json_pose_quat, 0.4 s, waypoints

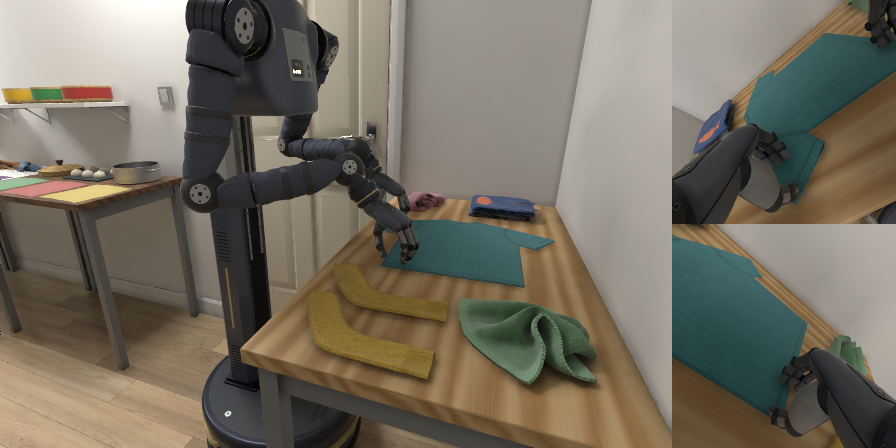R 397 -110 826, 1 0 -100, 100 -1 1, 34, tips 15 22 124, 21 71 125, 4 72 125, -12 72 122, -28 74 109. L 324 153 826, 2 0 -100, -100 0 -2, 34, tips 15 -22 124, 21 -71 125, 4 -71 125, -12 -72 122, -28 -74 109. Base. Camera 569 -894 1172, -35 88 -32, 93 37 -2
{"right": {"position": [0.397, -0.110, 0.826], "rotation": [0.004, 0.710, 0.704, 0.006], "gripper": 0.034, "thumb": [0.015, 0.022, 0.124], "index": [0.021, 0.071, 0.125], "middle": [0.004, 0.072, 0.125], "ring": [-0.012, 0.072, 0.122], "little": [-0.028, 0.074, 0.109]}, "left": {"position": [0.324, 0.153, 0.826], "rotation": [0.005, -0.706, 0.709, -0.008], "gripper": 0.034, "thumb": [0.015, -0.022, 0.124], "index": [0.021, -0.071, 0.125], "middle": [0.004, -0.071, 0.125], "ring": [-0.012, -0.072, 0.122], "little": [-0.028, -0.074, 0.109]}, "base": [0.000, 0.000, 0.000]}

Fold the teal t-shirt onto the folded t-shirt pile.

{"right": {"position": [0.397, -0.111, 0.818], "rotation": [0.007, 0.709, 0.705, 0.009], "index": [0.021, 0.070, 0.125], "ring": [-0.012, 0.073, 0.122]}, "left": {"position": [0.325, 0.153, 0.817], "rotation": [0.006, -0.706, 0.708, -0.009], "thumb": [0.014, -0.022, 0.125], "index": [0.021, -0.072, 0.125], "middle": [0.004, -0.072, 0.125]}, "base": [0.000, 0.000, 0.001]}
